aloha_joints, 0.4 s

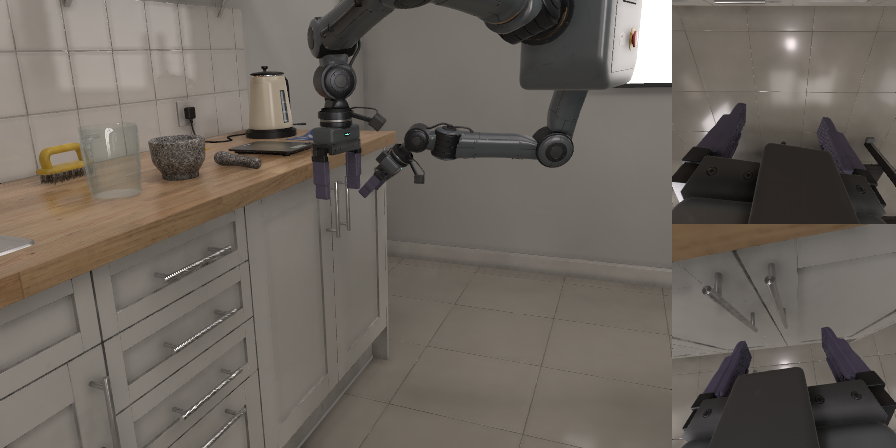R joints 9 5 -33 95 12 -58 10, 572 -45 630, 68 16 -72, 23 -97 0, 93. L joints -23 100 9 123 -73 0 126, 330 445 753, 0 0 -100, 0 -100 0, 94. Torso joints 482. Base. Camera -344 1363 1004, 57 -77 -28, -81 -59 -4
[-0.399, 1.740, 0.154, 2.155, -1.277, -0.006, 2.202, 1.00, 0.161, 0.084, -0.568, 1.653, 0.201, -1.013, 0.171, 0.99, 0.482, 0.000, 0.000, 0.000]

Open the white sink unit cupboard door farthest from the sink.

[-0.399, 1.740, 0.154, 2.155, -1.277, -0.006, 2.201, 1.00, 0.295, -0.007, -0.521, 1.352, 0.130, -0.875, 0.189, 0.43, 0.482, 0.000, 0.000, 0.000]
